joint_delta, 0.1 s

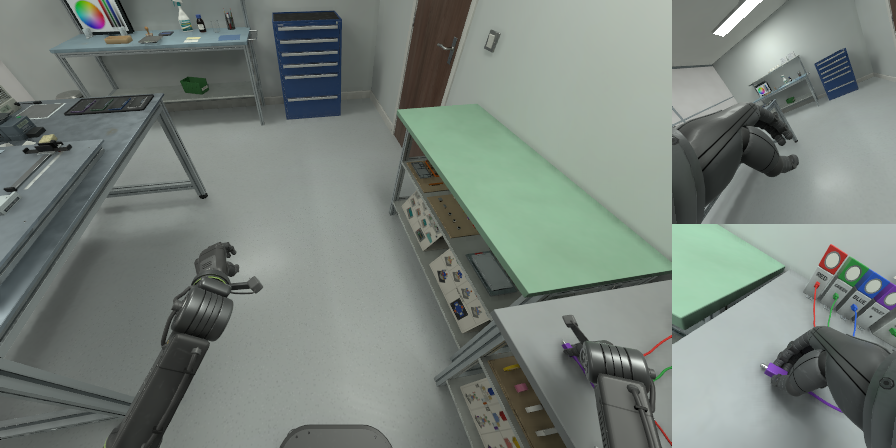R joints -24 22 32 105 3 -64 70, 314 -556 864, 26 3 -97, 14 -99 1, 7, tips 12 29 104, 19 49 106, 5 49 105, -8 33 52, -17 33 47. L joints -11 22 -12 133 -23 -65 60, 465 237 1015, 52 -3 -85, -76 -47 -45, 21, tips 12 -23 104, 20 -56 105, 6 -56 105, -8 -34 55, -18 -33 50. Torso joints 844. Base. Head 0 48. Camera 130 0 1513, 67 0 -74, 0 -100 0

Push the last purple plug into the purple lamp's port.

R500500500499500501500493t502518493i499490496m500493497r500500498l500499499 L500500500500500500500501t500500500r500500500l500500500 B500500500
